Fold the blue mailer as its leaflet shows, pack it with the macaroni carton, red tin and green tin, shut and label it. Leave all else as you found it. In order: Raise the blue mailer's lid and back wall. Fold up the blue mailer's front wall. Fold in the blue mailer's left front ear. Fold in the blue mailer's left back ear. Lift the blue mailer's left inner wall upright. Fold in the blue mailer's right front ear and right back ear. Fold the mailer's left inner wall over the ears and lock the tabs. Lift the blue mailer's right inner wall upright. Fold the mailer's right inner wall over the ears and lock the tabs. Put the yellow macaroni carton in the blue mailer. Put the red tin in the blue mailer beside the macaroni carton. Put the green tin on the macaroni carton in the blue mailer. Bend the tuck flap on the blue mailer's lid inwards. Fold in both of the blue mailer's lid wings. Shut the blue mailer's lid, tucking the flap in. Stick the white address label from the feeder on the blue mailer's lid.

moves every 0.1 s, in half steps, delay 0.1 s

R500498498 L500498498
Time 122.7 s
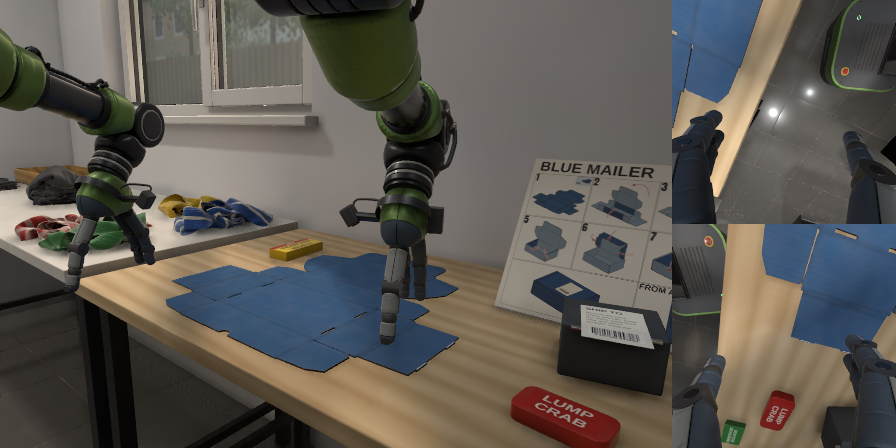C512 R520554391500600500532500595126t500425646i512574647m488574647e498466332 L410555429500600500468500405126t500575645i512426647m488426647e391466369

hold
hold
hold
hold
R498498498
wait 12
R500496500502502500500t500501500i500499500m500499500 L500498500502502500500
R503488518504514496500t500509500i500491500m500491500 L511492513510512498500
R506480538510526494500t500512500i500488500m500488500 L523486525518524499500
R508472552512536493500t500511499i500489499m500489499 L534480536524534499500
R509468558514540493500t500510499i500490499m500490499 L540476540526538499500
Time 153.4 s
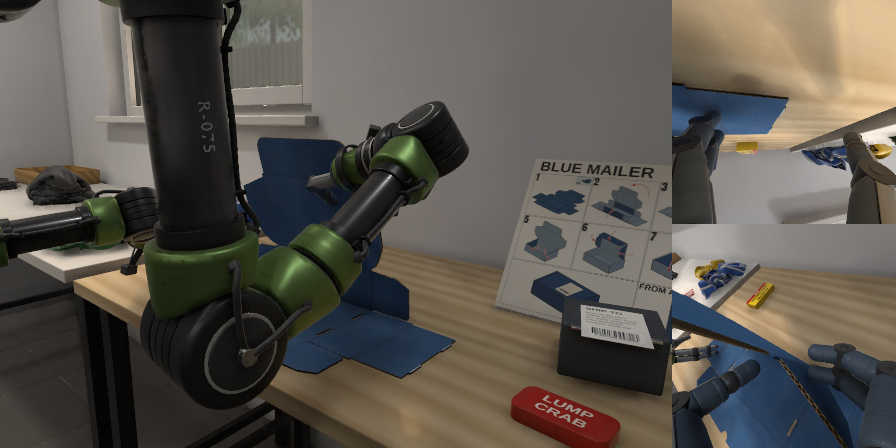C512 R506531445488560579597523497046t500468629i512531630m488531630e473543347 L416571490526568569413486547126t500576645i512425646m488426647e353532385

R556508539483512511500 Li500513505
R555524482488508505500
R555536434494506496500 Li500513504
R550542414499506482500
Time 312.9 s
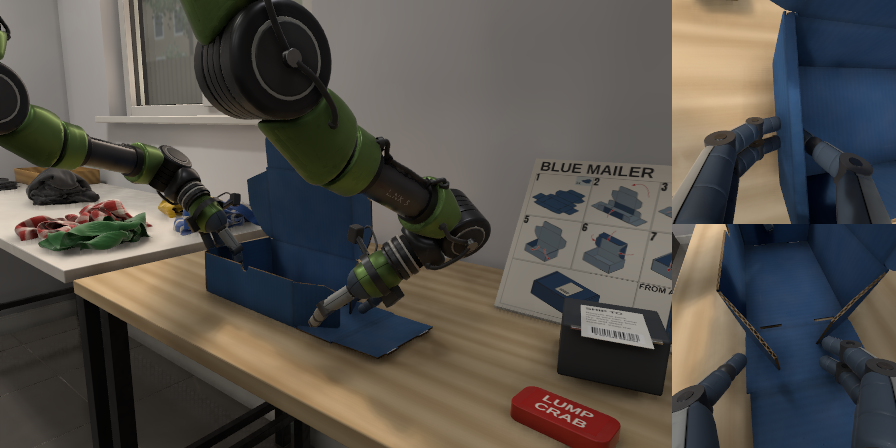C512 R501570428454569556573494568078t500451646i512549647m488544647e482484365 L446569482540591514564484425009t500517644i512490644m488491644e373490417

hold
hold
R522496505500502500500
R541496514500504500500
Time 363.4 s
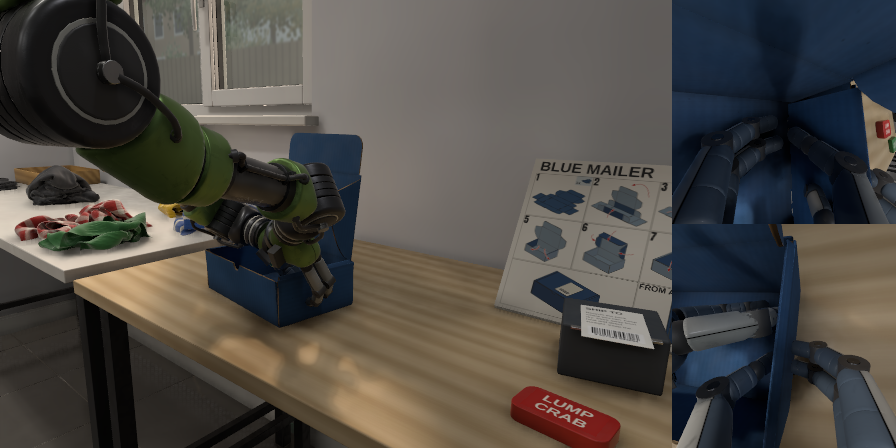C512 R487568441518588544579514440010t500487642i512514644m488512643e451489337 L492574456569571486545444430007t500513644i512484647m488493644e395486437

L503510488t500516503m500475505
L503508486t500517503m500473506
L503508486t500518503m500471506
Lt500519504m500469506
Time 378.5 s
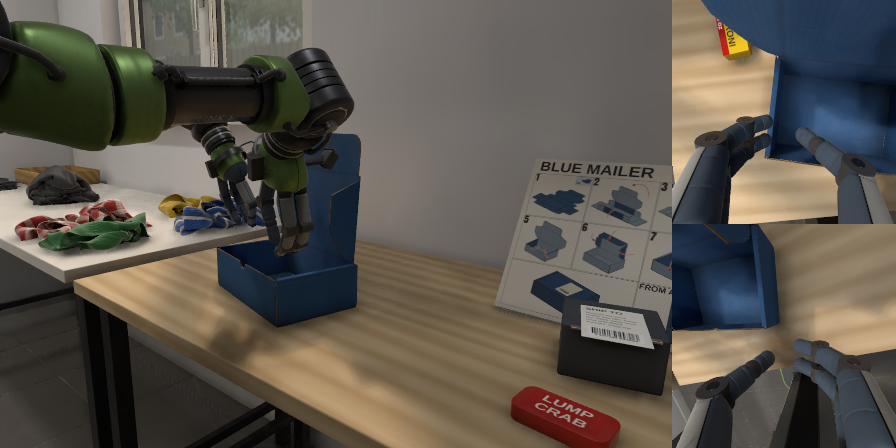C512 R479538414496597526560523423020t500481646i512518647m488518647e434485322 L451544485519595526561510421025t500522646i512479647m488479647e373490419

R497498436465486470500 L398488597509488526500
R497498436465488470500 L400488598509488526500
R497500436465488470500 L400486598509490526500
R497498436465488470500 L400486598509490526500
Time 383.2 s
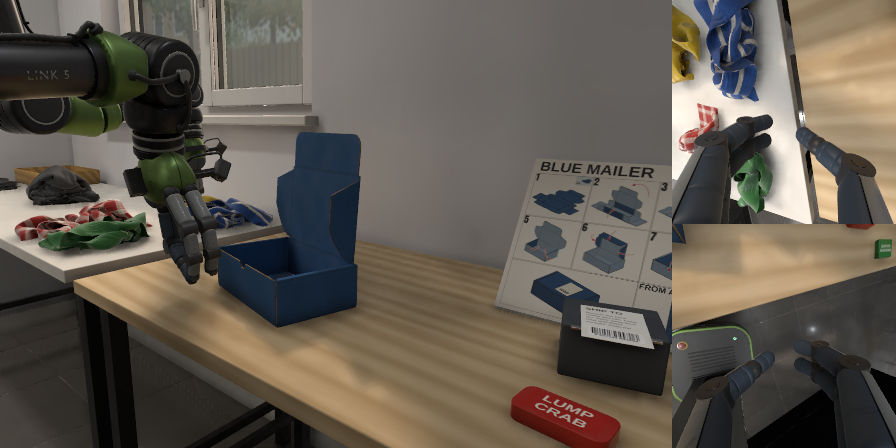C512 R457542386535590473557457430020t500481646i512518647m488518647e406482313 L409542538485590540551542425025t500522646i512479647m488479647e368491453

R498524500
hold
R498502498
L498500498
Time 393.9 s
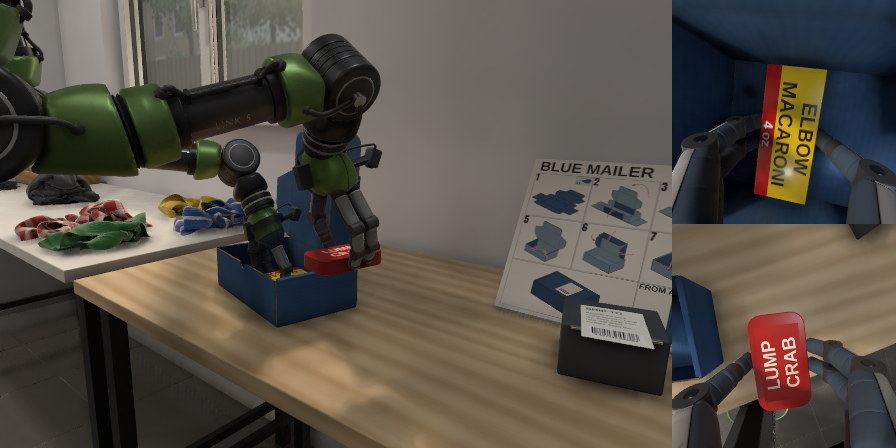C512 R503540407524597506557491418053t500461645i512530646m488531647e424498349 L467573476508596526562516423052t500539645i512470646m488470646e373497444

hold
Lt500487498i500510498m500510498
Lt500496500i500503500m500503500
Lt500501500i500499500m500499500
Lt500502500i500498500m500498500
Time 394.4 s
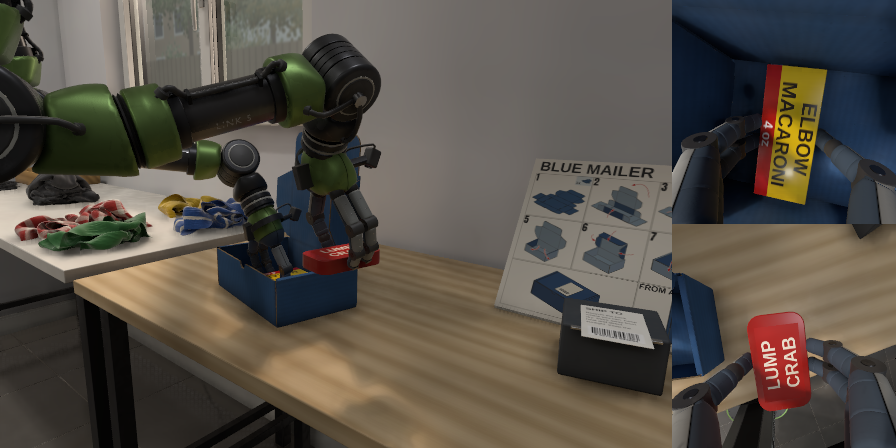C512 R503540407523597506558492419053t500461645i512530646m488531647e424498349 L467573476509596526562515423053t500540645i512469647m488469647e373497444

Lt500503500i500497500m500497500
Lt500504500i500497500m500497500
Lt500506501i500491500m500491500
Lt500507501m500492500
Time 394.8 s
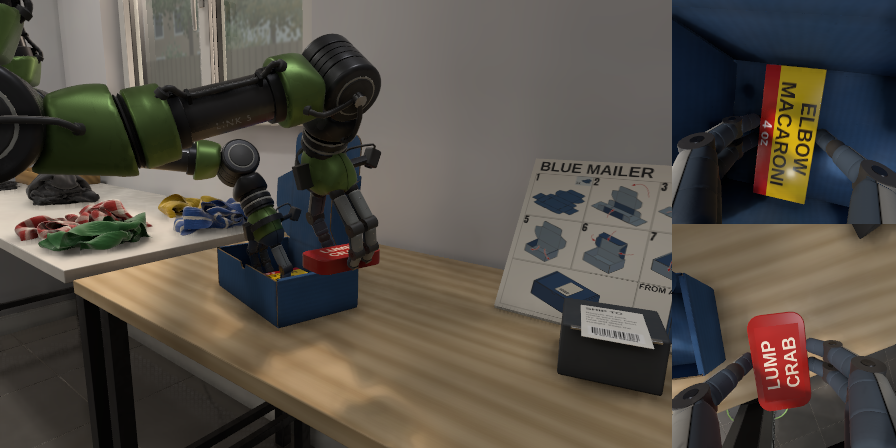C512 R503540407523597506557492419053t500461645i512530646m488531647e424498349 L467573476509596526562515423060t500542645i512465647m488465647e373497444

Lt500507501i500494500
L498502498
Lt500505500
hold
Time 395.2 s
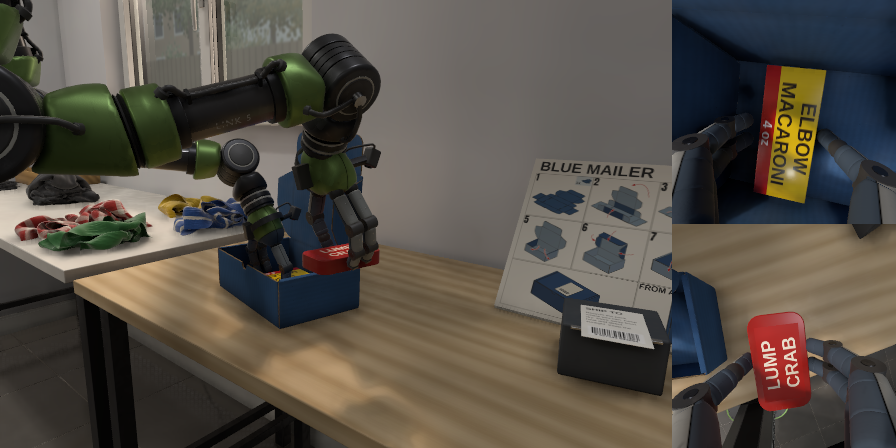C512 R502540407523597506557492419053t500461645i512530646m488531647e424498349 L467573476509596526562515423070t500546646i512459647m488459647e373497444

hold
Lt500504500
hold
L498490500
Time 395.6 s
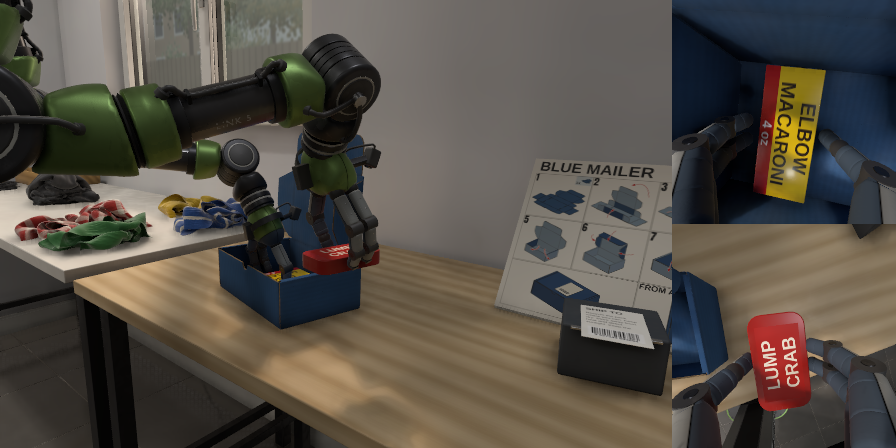C512 R503540407523597506557492419053t500461645i512530646m488531647e424498349 L467573476509596526562515423072t500548646i512458647m488458647e373497444

L498466500
L496434498t500501500
L490404494t500495500
R479498515 L482386493t500493500
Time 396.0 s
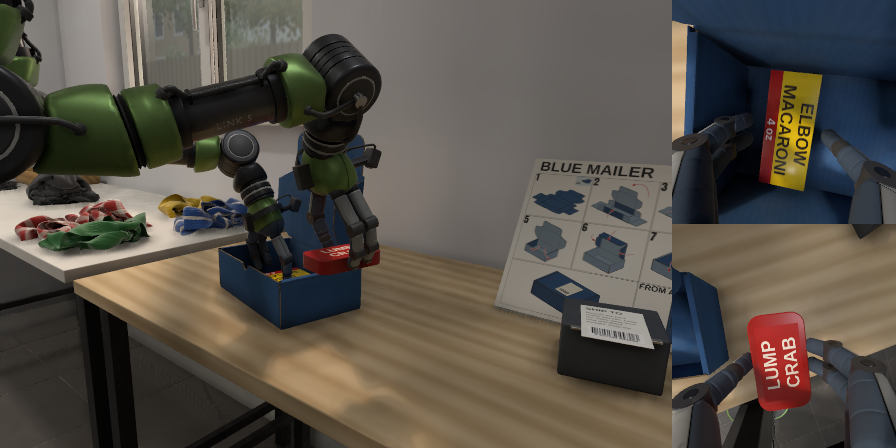C512 R503540407523597506557492419053t500461645i512530646m488531647e424498349 L467569476509596526562515423075t500550646i512458647m488458647e372497444

R448500544 L474380497
R419502570 L461390512
R402504588 L440414533
R402504596 L423440557
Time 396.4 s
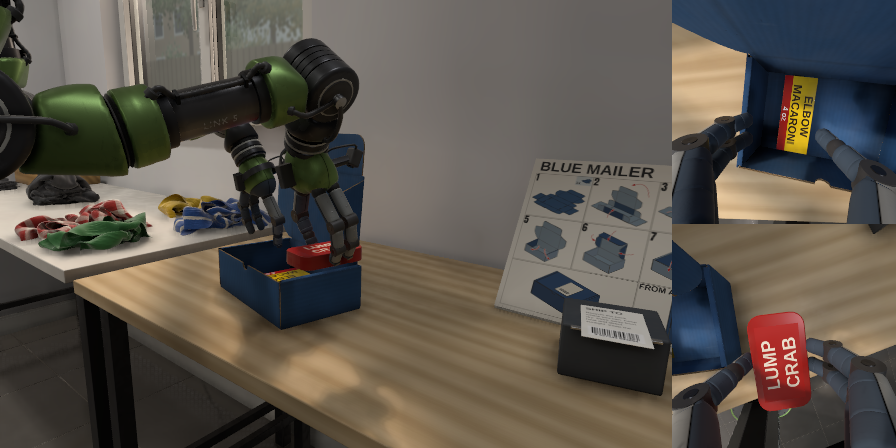C512 R494541414523597506557491419053t500461645i512530646m488531647e422498348 L463548476509596526562515423068t500544646i512458647m488458647e368497442

R407506602 L411464570
R425508611 L406476578
R447510620 L404484580
R472514627 L404484582500500502500
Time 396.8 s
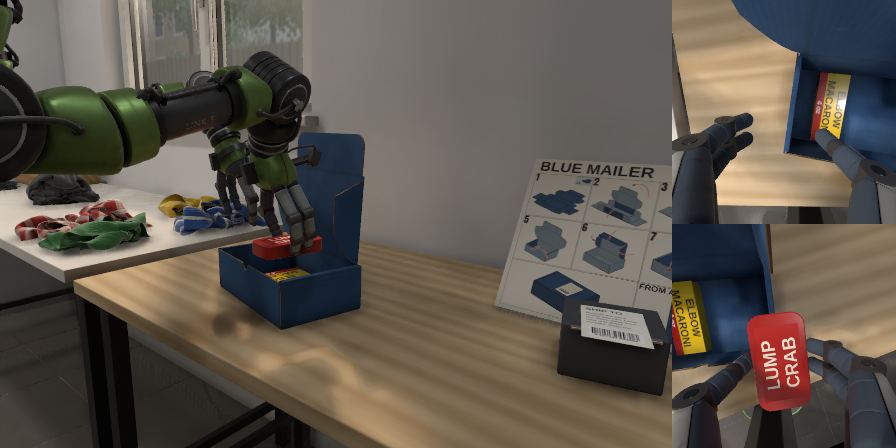C512 R481542429523597505557491419053t500461645i512530646m488531647e423498346 L450542486509596526562515423068t500543646i512458647m488458647e362498440

R494518630 L404486580
R509534617 L404486580
R514560589 L404486580
R514584555 L421488567
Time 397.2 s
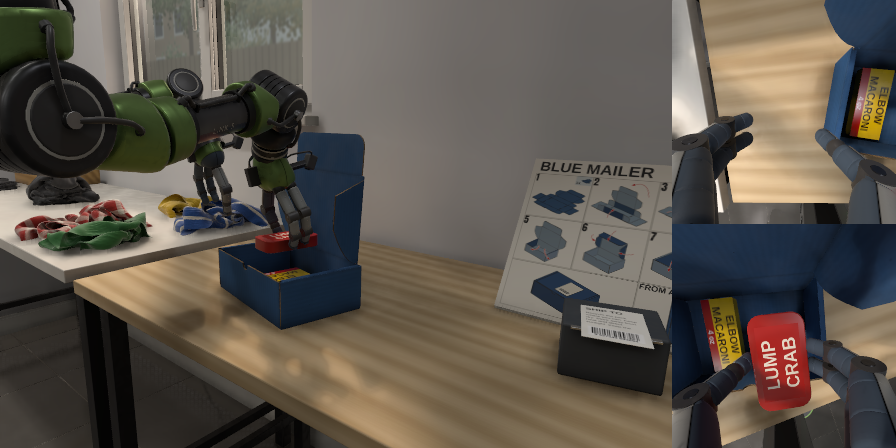C512 R479547452523597505557491419053t500461645i512530646m488531647e431497359 L433539501509596525562515423068t500543646i512458647m488458647e359498438

R509598526 L450492540
R506602508
R504600500
R504588498
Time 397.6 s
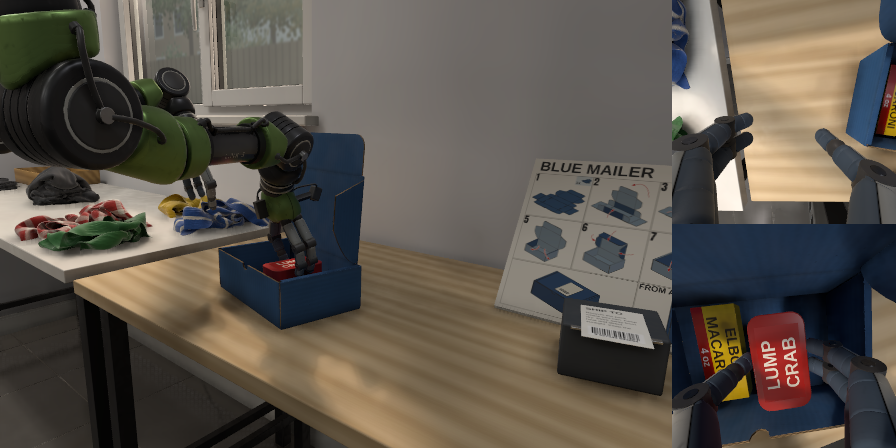C512 R480563458523597506557491419053t500461645i512530646m488531647e435496365 L424538508509596525562515423068t500543646i512458647m488458647e360498438

R502566496 L500498498
R500542498
hold
hold
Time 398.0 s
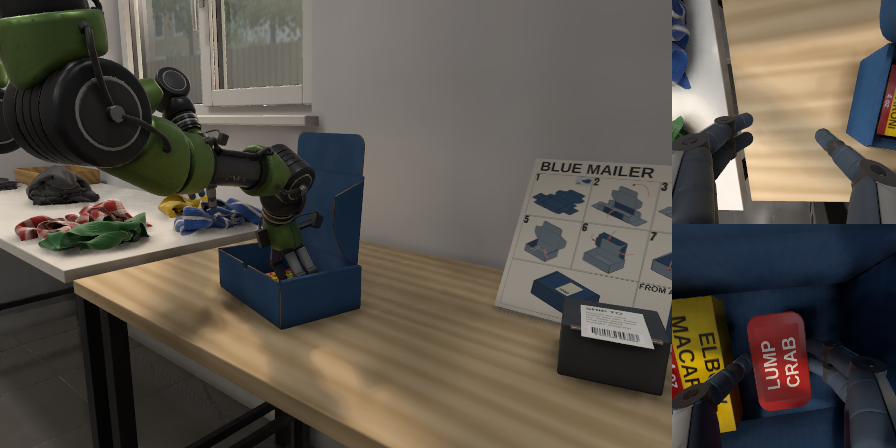C512 R481574458523597506557492419053t500461645i512530646m488531647e436496367 L425538508508596526562515423068t500543646i512458647m488458647e360498438

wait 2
Rt500513499i500490498m500489498
Rt500504500i500496500m500496500
Rt500499500i500501500m500501500
Rt500498500i500502500m500502500
R498502498t500497500i500503500m500503500
Rt500496500i500504500m500504500
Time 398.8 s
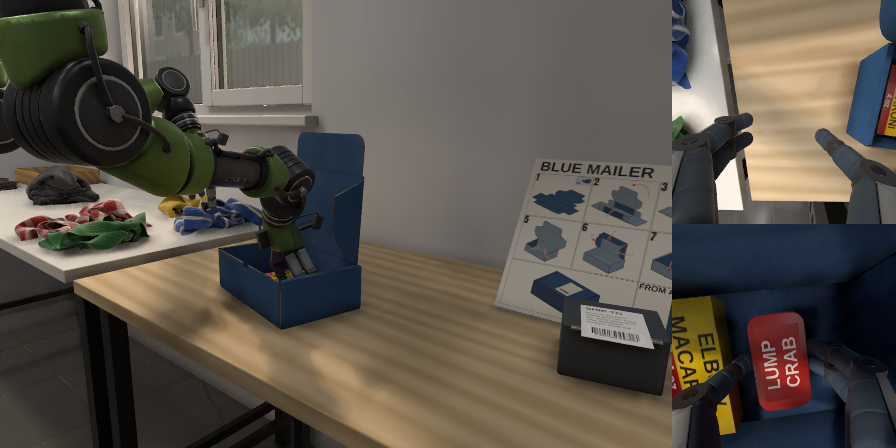C512 R481574458523597506557492419057t500459645i512533647m488533647e436496368 L424538508508596526562515423068t500543646i512458647m488458647e360498438

Rt500493501i500509500m500509500
Rt500492501
Rm500505500
R498502498t500493500i500502500
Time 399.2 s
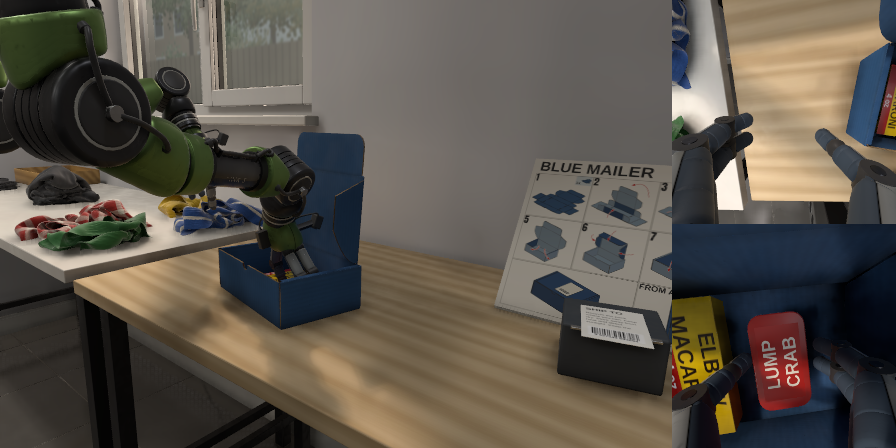C512 R481574458523597507557492419067t500456645i512540647m488541647e436496367 L424538508508596526562515423068t500543646i512458647m488458647e360498438

Rt500493500
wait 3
R498478500t500490500i500505500m500505500
R496450500
R494410498t500492499
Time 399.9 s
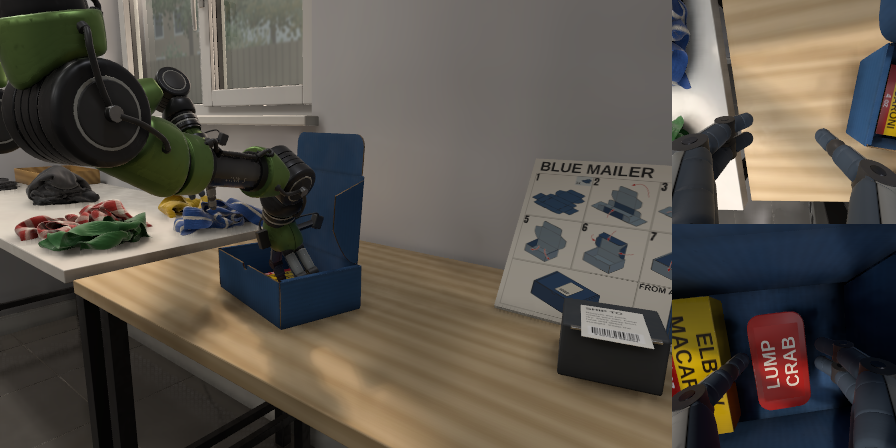C512 R481573458522597507557492419075t500450646i512542647m488542647e436496367 L425538508508596526562515423068t500543646i512458647m488458647e360498438

R490384490500500498500
R493372474500504498500t500503500
R502374456500508498500t500508501
R523404429500518500500t500509501
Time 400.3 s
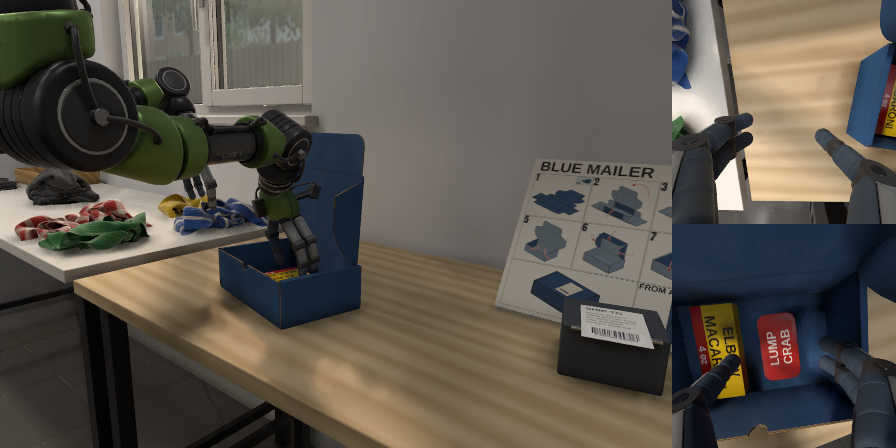C512 R480560457523597507558492419086t500443645i512546647m488546647e434497363 L424538508508596526562515423068t500543646i512458647m488458647e360498438

R544438404500526500500t500506500
R561468387500532500500
R570482379502534500500
R572490377502536500500
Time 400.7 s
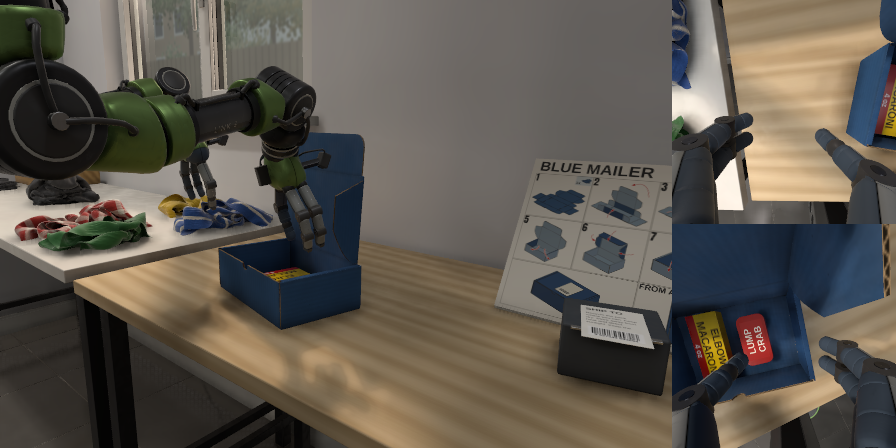C512 R485544443524597504547492412077t500452646i512546647m488546647e430497355 L424538508508596526562515423068t500543646i512458647m488458647e360498438

R574494377502536500500
R576498379500536500500
R577502381500536498500
R581506386500536498500
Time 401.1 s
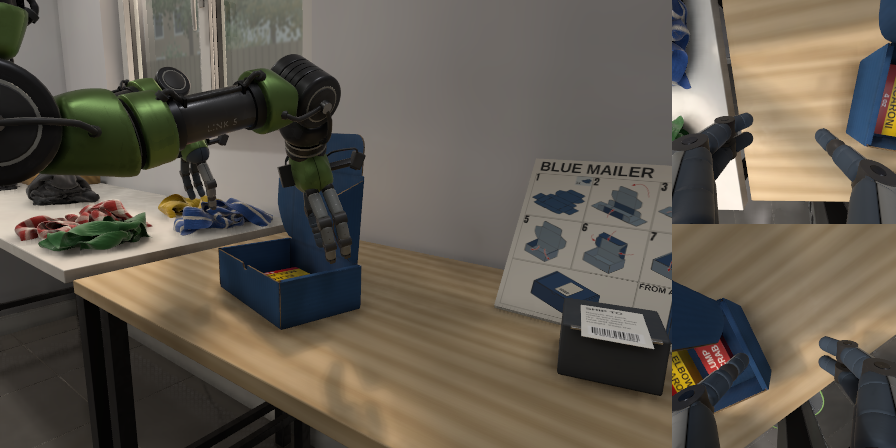C512 R496543425524597501530494405077t500452646i512546647m488546647e425498349 L424538508508596526562515423068t500543646i512458647m488458647e360498438

R583512386500536498500
R585514388500536498500
R587516388500536498500
R587516390500536498500
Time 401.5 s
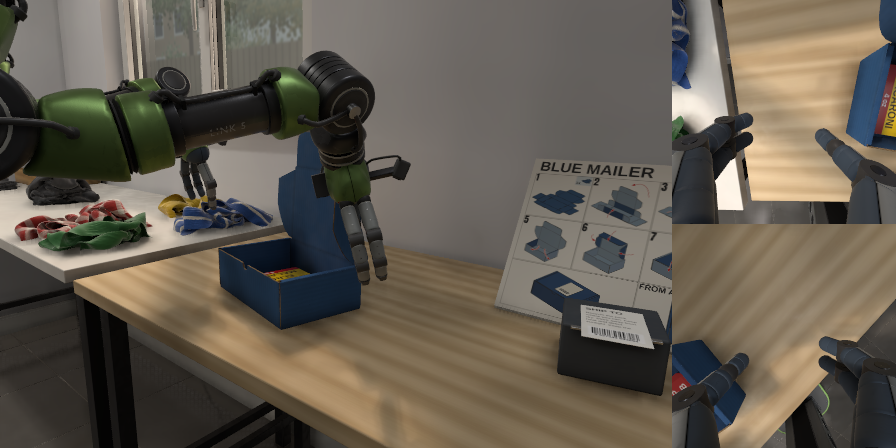C512 R512544404524597497508495400077t500452646i512546647m488546647e423498349 L424538508508596526562515423068t500543646i512458647m488458647e360498438

R587518390500536500500
R587518390500536500500
R589518390502536498500
R589518390500536498500
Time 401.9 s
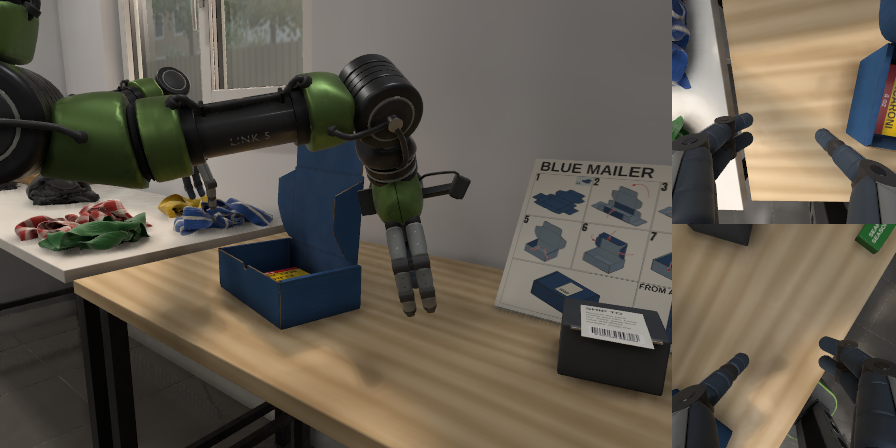C512 R524547388523597493490495401077t500452646i512546647m488546647e428498351 L425538508508596526562515423068t500543646i512458647m488458647e360498438

R587516390500536498500
R587516390500534498500
R587516390500534498500
R587516390502534500500
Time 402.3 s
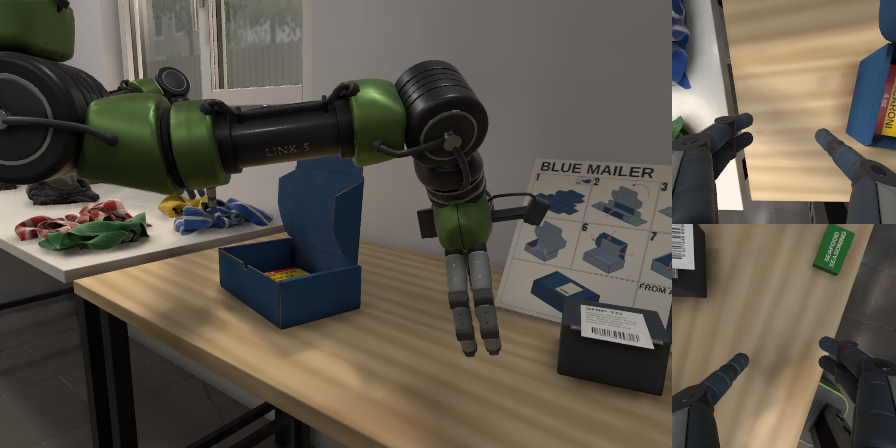C512 R541550368521597489467497406077t500452646i512546647m488546647e438497351 L425538508508596526562515423068t500543646i512458647m488458647e360498438

R587516390502536500500
R587516390502536500500
R587516390500536498500
R585516390500536498500
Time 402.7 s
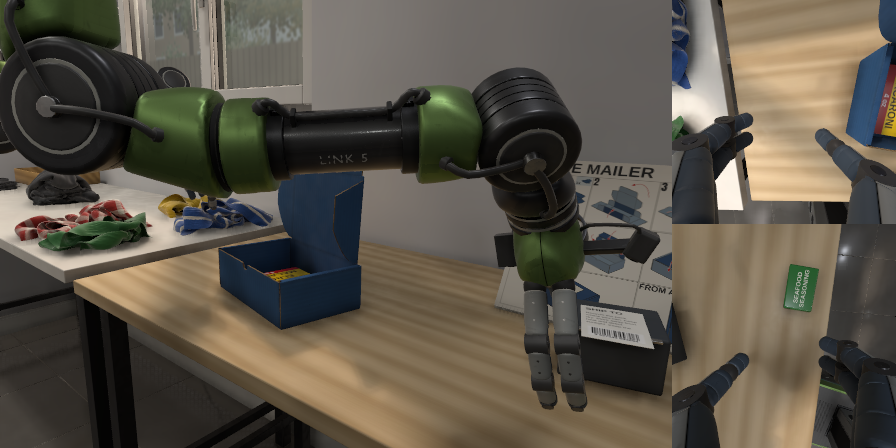C512 R556553349518597487449498414077t500452646i512546647m488546647e451494348 L425538508508596526562515423068t500543646i512458647m488458647e360498438

R581514396500534498500
R557508427500524498500
R530502461
hold
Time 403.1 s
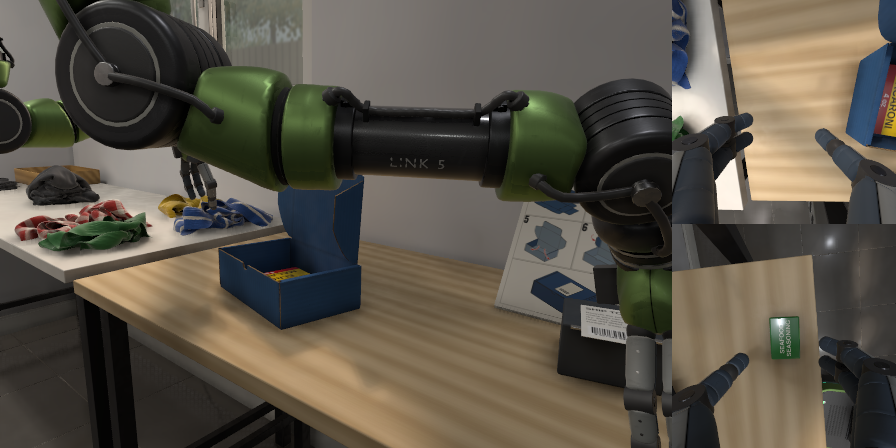C512 R570556332516598484433499425077t500452646i512546647m488546647e465489343 L425538508508596526562515423068t500543646i512458647m488458647e360498438

hold
hold
hold
hold
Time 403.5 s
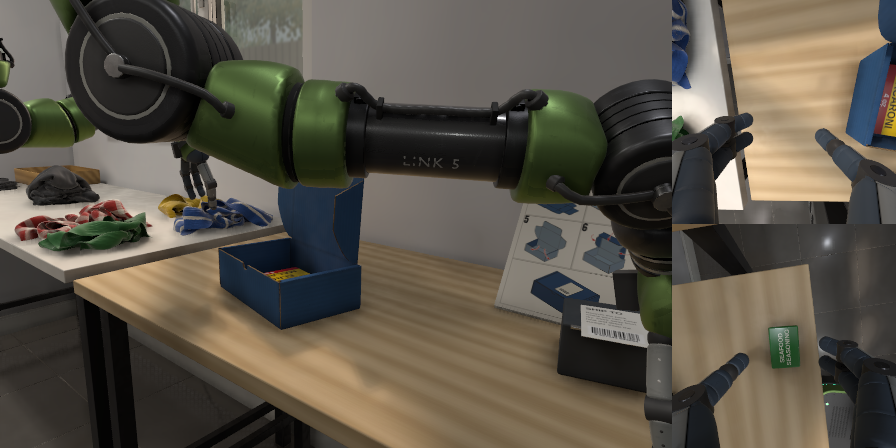C512 R571556331516597484432499426077t500452646i512546647m488546647e466488343 L425538508508596526562515423068t500543646i512458647m488458647e360498438

hold
hold
hold
R496530504500504500500
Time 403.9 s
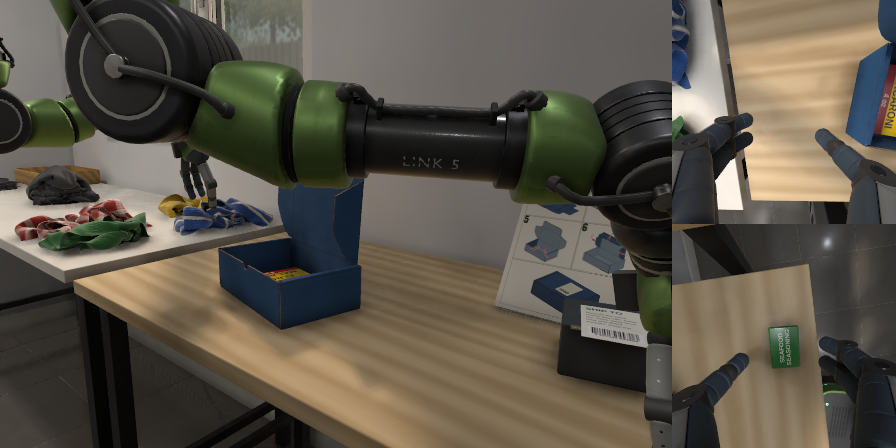C512 R571556331516597484432499426077t500452646i512546647m488546647e466488343 L425538508508596526562515423068t500543646i512458647m488458647e360498438

R494562504
R494586504500506500500
R496586502
R498570502500502500500
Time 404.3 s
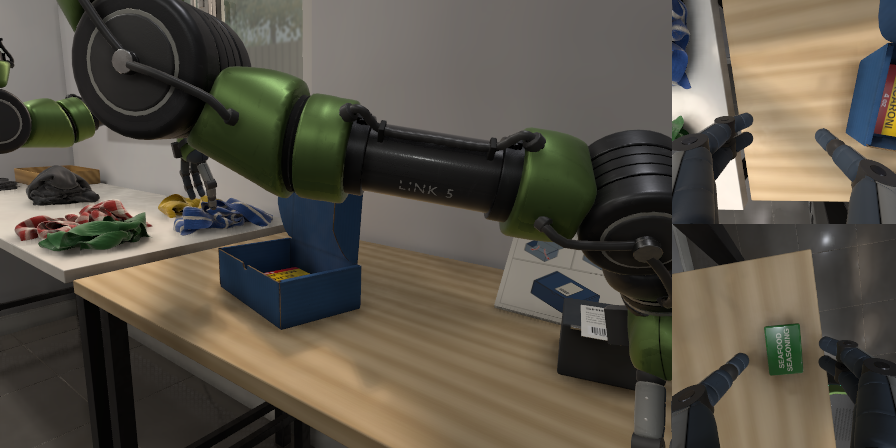C512 R571566331515597483431498428077t500452646i512546647m488546647e468488343 L425538508508596526562515423068t500543646i512458647m488458647e360498438

R498552500
R498526500
R498510500
hold
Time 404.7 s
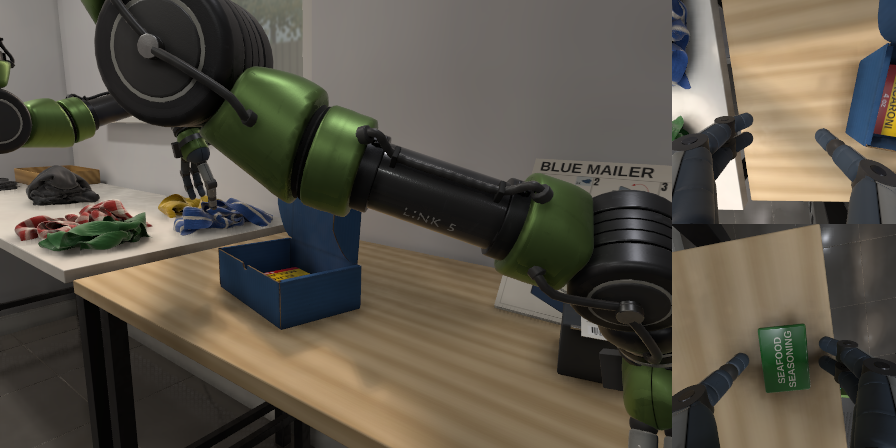C512 R571575331515597483430498428077t500452646i512546647m488546647e472485342 L425538508508596526562515423068t500543646i512458647m488458647e360498438

hold
hold
Rt500505500i500495500m500496500
hold
Rt500505500i500495500
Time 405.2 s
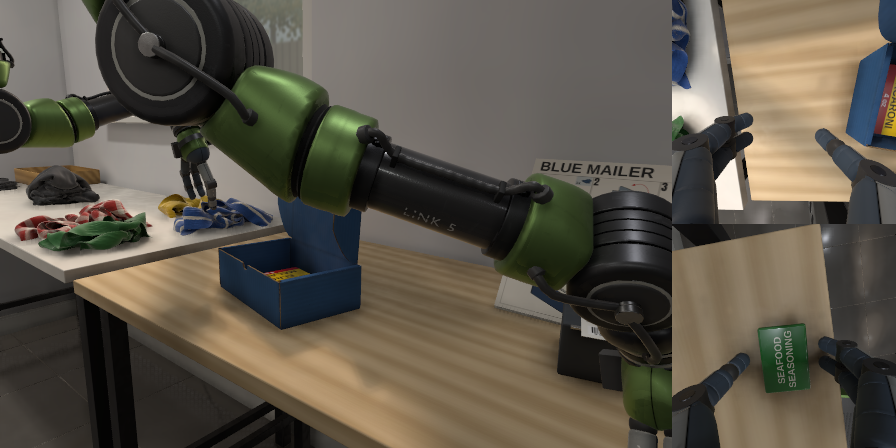C512 R571575331515597483430498428073t500455646i512544647m488546647e472485342 L425538508508596526562515423068t500543646i512458647m488458647e360498438

Rt500505500i500495500m500495500
Rt500505500i500495500
Rt500505500i500495500m500495500
Rt500505500i500495500m500495500
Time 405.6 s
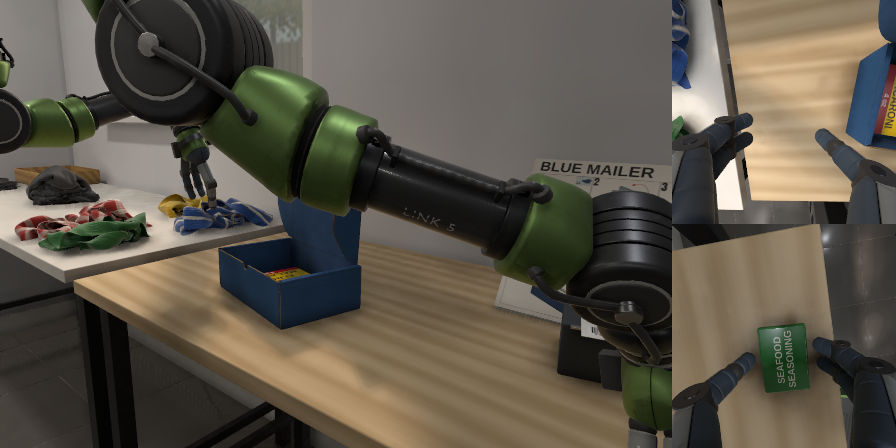C512 R571575331515597483430498428063t500460646i512538647m488543647e472485342 L425538508508596526562515423068t500543646i512458647m488458647e360498438

Rt500505500i500495500m500495500
Rt500505500i500495500m500495500
Rt500505500i500495500m500495500
Rt500505500i500495500m500495500
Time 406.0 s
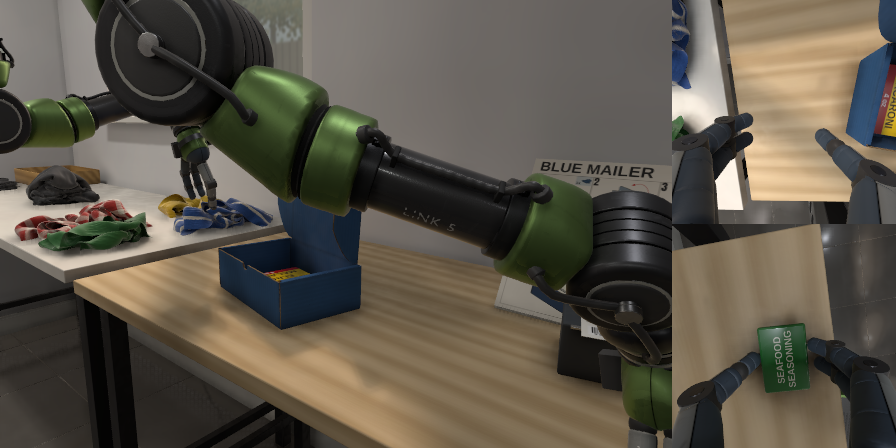C512 R571575331515597483430498428054t500466646i512533647m488540647e472485342 L425538508508596526562515423068t500543646i512458647m488458647e360498438

Rt500499500i500500499m500495500
Rt500499500m500495500
R498500500m500495500
Rm500495500
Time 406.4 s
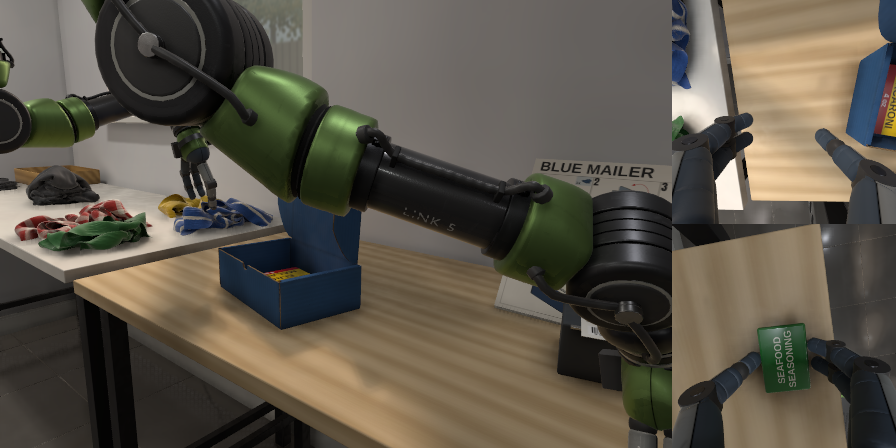C512 R571575331515597483430498428052t500466646i512534646m488537647e472485342 L425538508508596526562515423068t500543646i512458647m488458647e360498438

Rm500495500
Ri500500501m500495500
Rm500495500
Rm500495500
Rt500503500i500498500m500498500
Rt500510498i500493499m500493499
Rt500516496i500488498m500488498
Rt500516495i500487497m500486497
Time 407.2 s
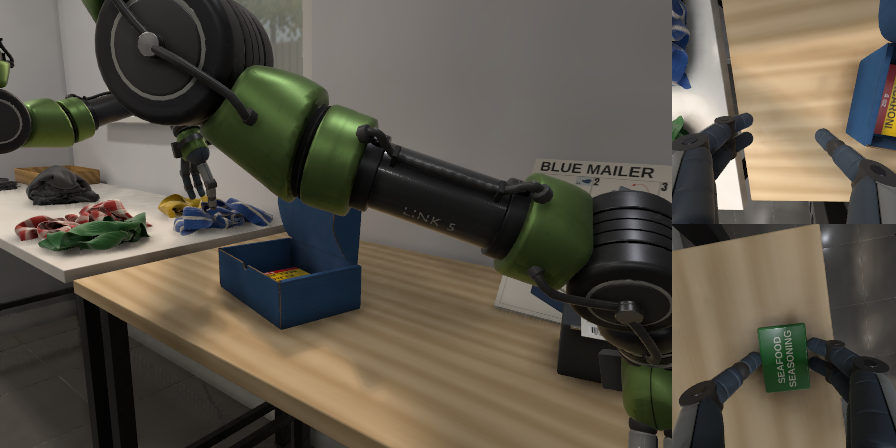C512 R571575331514597483430498428049t500468646i512533647m488534647e472485342 L425538508508596526562515423068t500543646i512458647m488458647e360498438

Rt500516496i500485497m500484497
hold
hold
R498480500
R498456500
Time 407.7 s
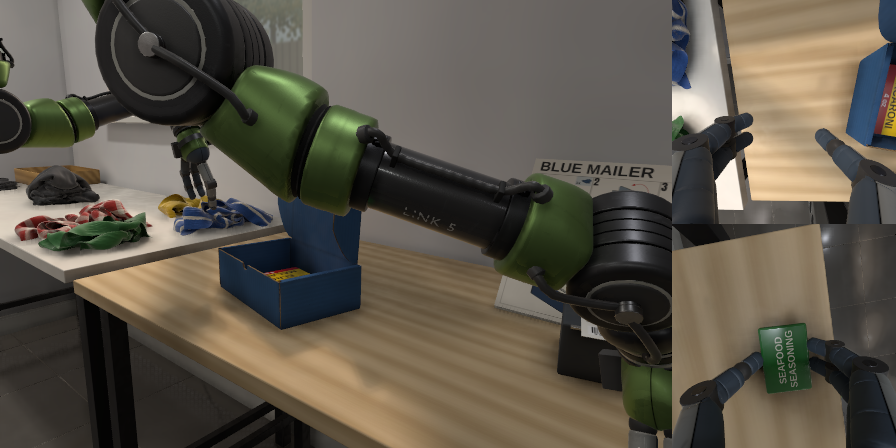C512 R571575331515597483430498428046t500470645i512533647m488533646e472485342 L425538508508596526562515423068t500543646i512458647m488458647e360498438

R498416500
R492386504
R475374521500494500500
R452384542500486500500
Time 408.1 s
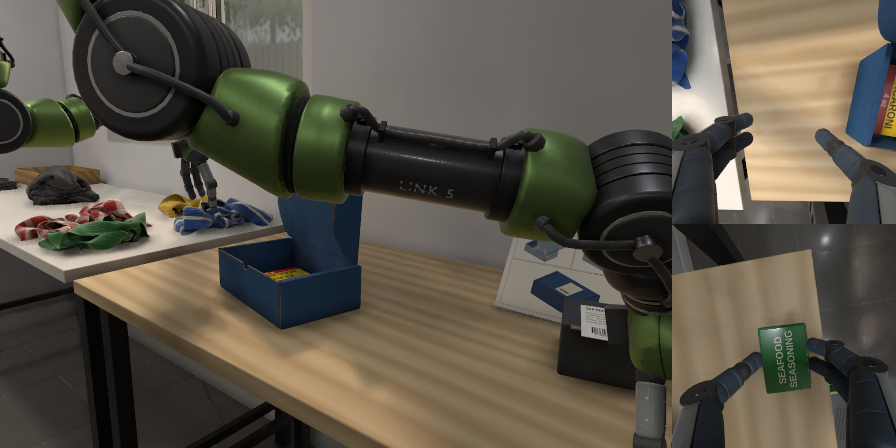C512 R571564332515597483430498428046t500469645i512533647m488533646e467488343 L425538508508596526562516423068t500543646i512458647m488458647e360498438

R429410567500478500500
R412434582500474500500
R402450592500470500500
R398458595500470500500
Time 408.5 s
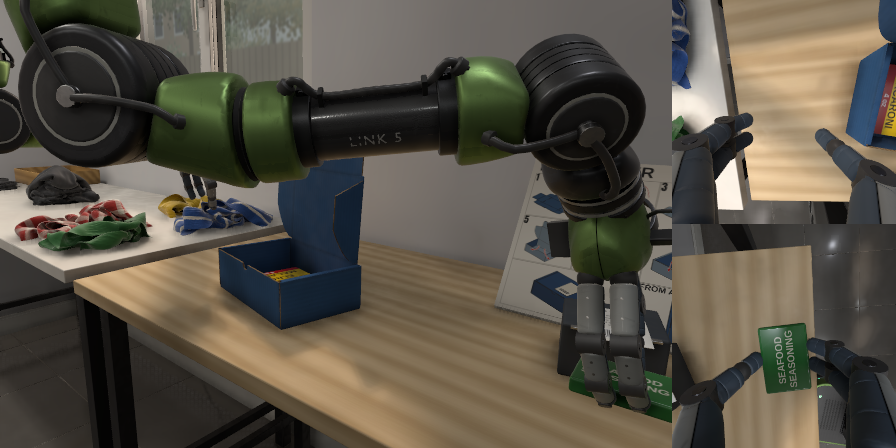C512 R560547342517597485439499421046t500469645i512533647m488533646e455493346 L425538508508596526562515423068t500543646i512458647m488458647e360498438

R398460597500468500500
R398462597500468502500
R400462596500468502500
R400462596500468502500
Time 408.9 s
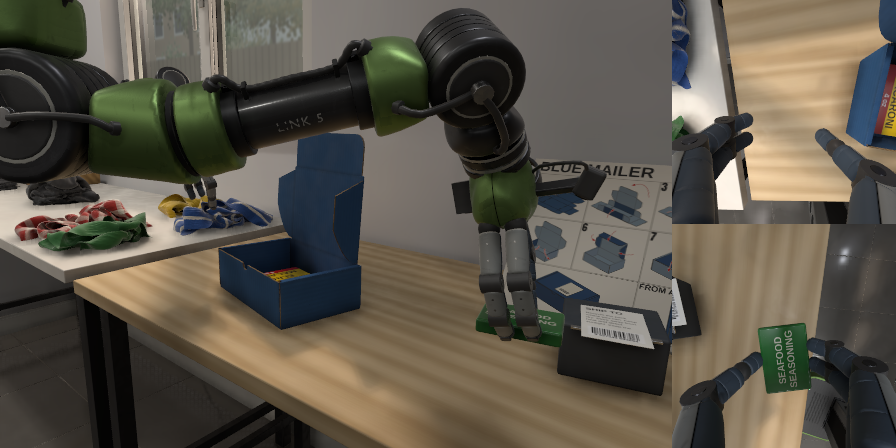C512 R543540358520597488454498411046t500469645i512533647m488533646e440497350 L425538508508596526562515423068t500543646i512458647m488458647e360498438

R400462596502468502500
R398462595502468500500
R398462595502470500500
R398462595502470500500
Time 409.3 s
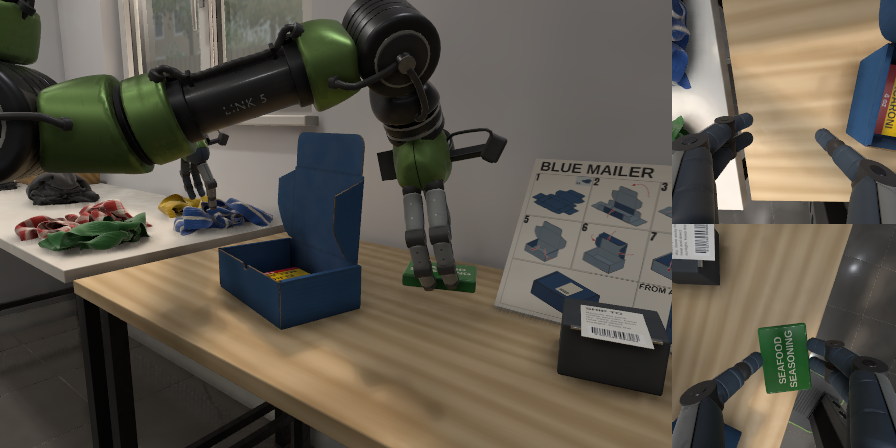C512 R528534372521597491469498405046t500469645i512533647m488533646e427498350 L425538508508596526562515423068t500543646i512458647m488458647e360498438

R400462596500470502500
R400462596500468502500
R402466598500468502500
R403470600502468500500
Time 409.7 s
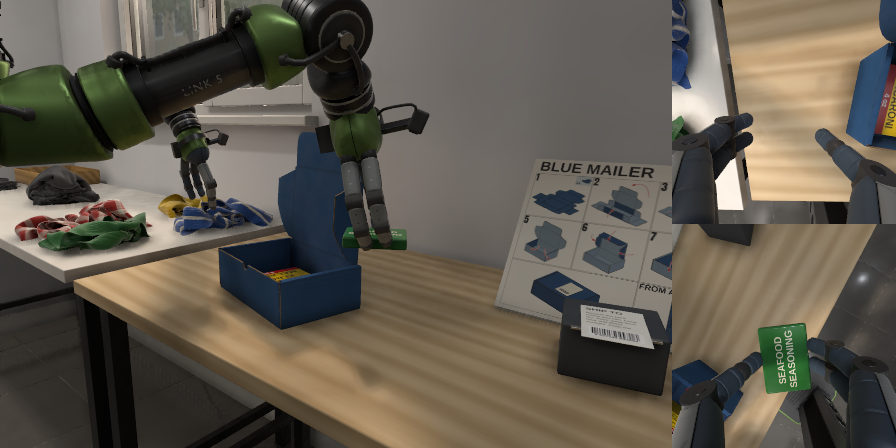C512 R510527390523597495488497401046t500469645i512533647m488533646e418497348 L424538508508596526562515423068t500543646i512458647m488458647e360498438

R409482606502468500500
R415494612502466502500
R425510619502466502500
R432522623502468502500
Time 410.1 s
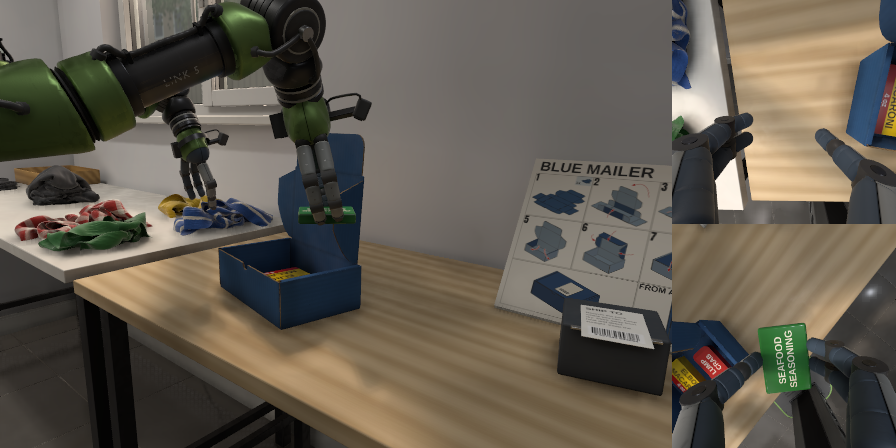C512 R495525408523597499507497400046t500469645i512533647m488533646e416497343 L424538508508596526562515423068t500543646i512458647m488458647e360498438

R440532625502468500500
R442538628502468500500
R446542628502468500500
R446544628502468502500
